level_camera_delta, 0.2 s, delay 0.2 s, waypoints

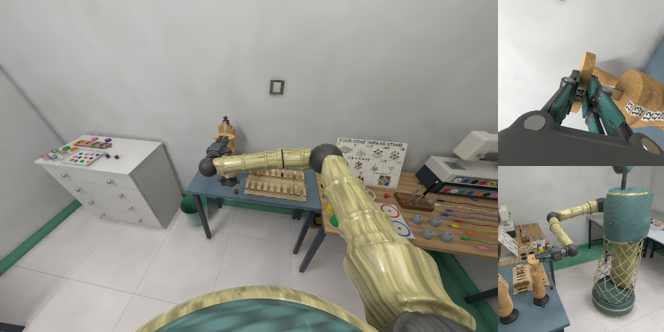R -141 480 789, 17 0 99, 0 100 0, 15. Base. Head -10 40. Camera 824, 0 64 77, 100 0 0

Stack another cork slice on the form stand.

R500522500500500500485 B500500500
